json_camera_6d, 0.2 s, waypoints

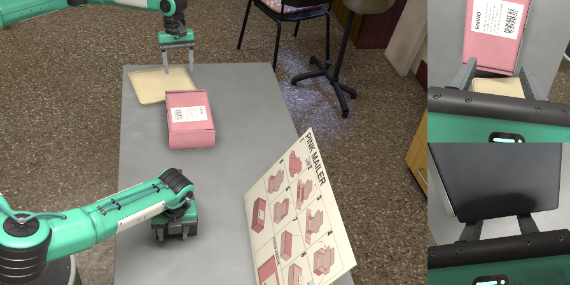R -107 240 1257, -8 66 75, 99 -6 16, 51. L -113 -242 1569, 6 88 47, -99 12 -9, 70. Base. Camera 1847, 5 -75 -66
{"right": {"position": [-0.107, 0.240, 1.257], "rotation": [-0.153, -0.751, 0.642, 0.985, -0.064, 0.160], "gripper": 0.051}, "left": {"position": [-0.113, -0.242, 1.569], "rotation": [0.132, 0.461, -0.877, -0.989, 0.115, -0.088], "gripper": 0.070}, "base": [0.000, 0.000, 0.000]}

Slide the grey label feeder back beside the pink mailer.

{"right": {"position": [-0.115, 0.206, 1.295], "rotation": [-0.155, -0.757, 0.635, 0.985, -0.068, 0.160], "gripper": 0.051}, "left": {"position": [-0.113, -0.242, 1.569], "rotation": [0.132, 0.461, -0.878, -0.989, 0.116, -0.088], "gripper": 0.070}, "base": [0.000, 0.000, 0.000]}
